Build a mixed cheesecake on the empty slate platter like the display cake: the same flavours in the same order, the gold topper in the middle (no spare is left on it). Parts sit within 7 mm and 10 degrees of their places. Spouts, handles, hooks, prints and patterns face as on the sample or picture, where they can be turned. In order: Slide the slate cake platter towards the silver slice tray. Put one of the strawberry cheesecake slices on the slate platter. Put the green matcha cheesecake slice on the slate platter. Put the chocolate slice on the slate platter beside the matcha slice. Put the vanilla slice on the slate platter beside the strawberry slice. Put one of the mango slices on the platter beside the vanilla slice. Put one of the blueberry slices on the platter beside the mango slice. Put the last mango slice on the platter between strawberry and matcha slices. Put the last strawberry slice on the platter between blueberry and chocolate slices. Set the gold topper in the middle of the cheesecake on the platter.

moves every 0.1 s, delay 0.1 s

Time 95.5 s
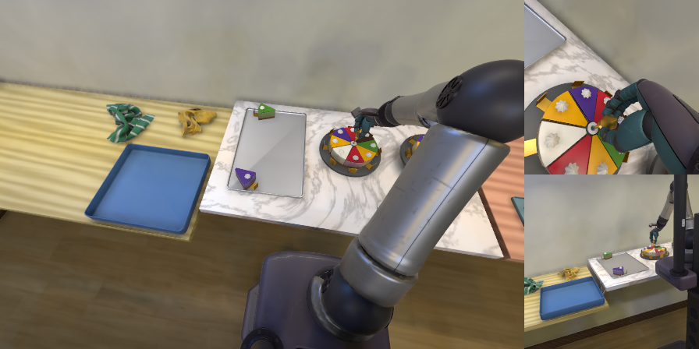C558 R592655394500600500506500600016t515531624i525561625m506563625r490543556l478542551e570546304

R500512499
R500514499
R500514499
R500513499
R500510499
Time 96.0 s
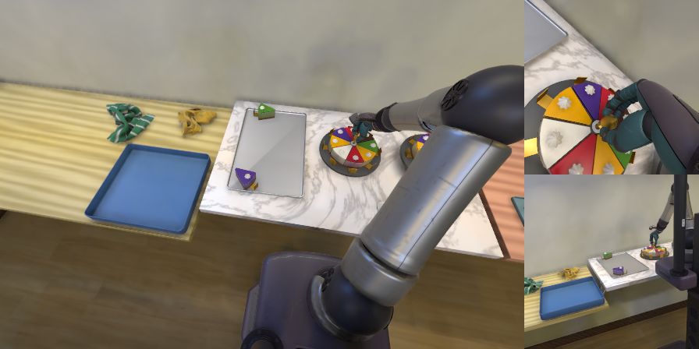C558 R592661394500600501506499600016t515531624i525561625m506563625r490543556l478542551e574549305

R500506499
hold
Rt503516495i498492497
hold
hold
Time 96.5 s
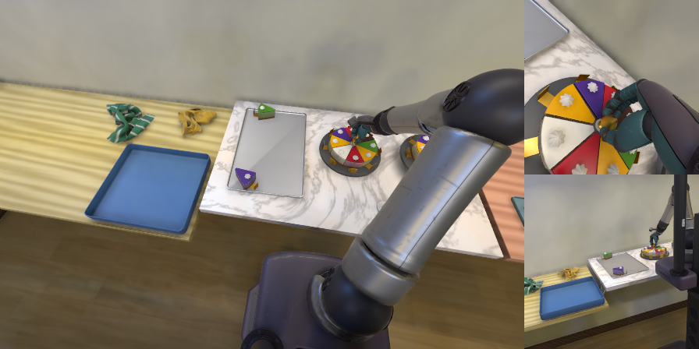C558 R592663394500600501506499600016t516531624i524561625m506563625r490543556l478542551e576550306

Rt501508498i499496499m500496499
Rt499500500i501500500m500501500
Rt499498500i500502500m500502500
Rt499496500i500504500m500504500
Rt499495500i500508500m500506500r500499502l500499501
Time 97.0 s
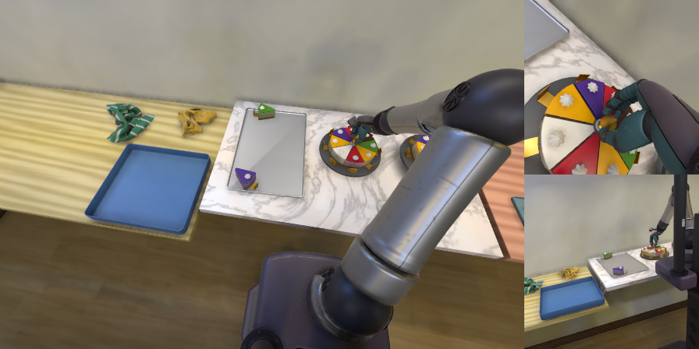C558 R592663394500600501506499600019t516529624i525562625m506564625r490543556l478542551e576550306

Ri500507500r500496504l501498505
Ri499504500r500499505l500499504
Rr500499503l501498504
R500495499t500493500i499506500m500507500r499501504l500499504
R500487499499501500500i500506500l501499504
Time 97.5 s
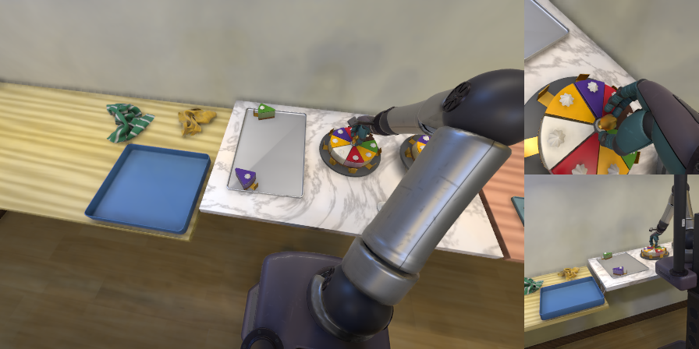C558 R592664394500600501506499600031t515524624i524570625m506570625r490541560l478540555e576550306

R500475498r500501503e478488497
R501463497r500500502
R504455490
R510452480r500499501l500500501
R515459472r500499501
